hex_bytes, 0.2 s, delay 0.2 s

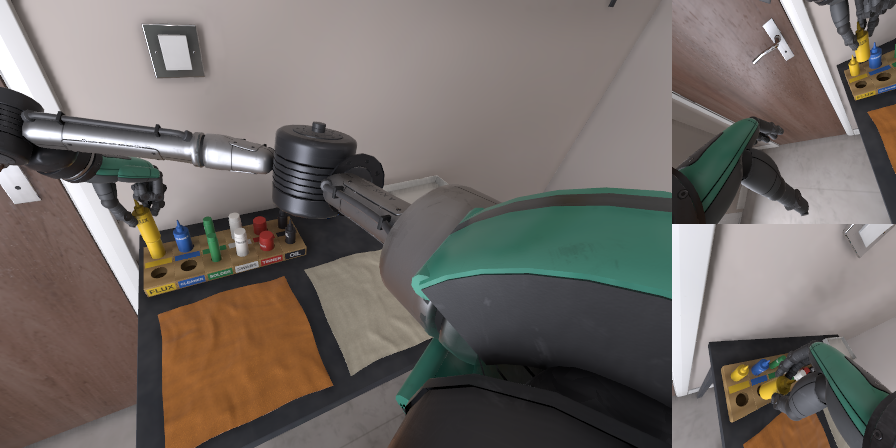R -310 346 419, 3 100 1, 36 -2 93, 21, tips 14 27 124, 24 63 125, 6 63 125, -10 42 56, -22 41 51. L -359 332 128, 0 100 0, 77 0 -64, 96, tips 15 12 123, 21 -106 124, 4 -106 125, -13 -107 122, -28 -104 102. Base. Head -50 35. Camera 523, 5 63 77, 100 -8 0

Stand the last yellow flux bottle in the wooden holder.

8137F2965800800800EE6800800800800800800800800800800800800800800800800800800800800800000800800800800800800800800800800800800800800800800800800800800
